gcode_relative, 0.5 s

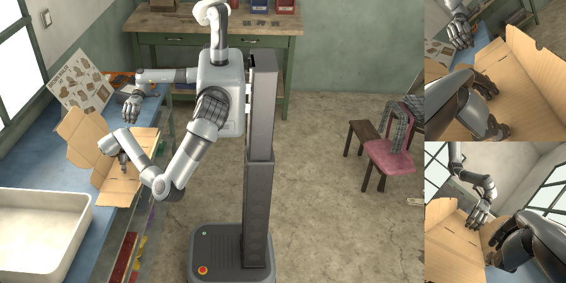R 478 -278 907, 15 62 -77, 19 74 64, 10, tips 17 33 124, 25 60 124, 6 60 125, -14 60 121. L 468 -8 859, -1 -1 -100, -5 100 -1, 59, tips 17 -9 123, 27 -85 125, 6 -84 124, -16 -85 121. Base. Camera 38 1290 1981, 3 -79 -61, -100 -2 -2

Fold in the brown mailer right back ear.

T1 G91 G1 X62.0 Y-0.9 Z-15.8 A-0.8 B0.1 C-5.1 S10.4
T2 G91 G1 X0.0 Y0.0 Z0.0 A0.0 B0.0 C0.0 S64.8
T2 M100 (thumb) -0.4 1.1 -0.5
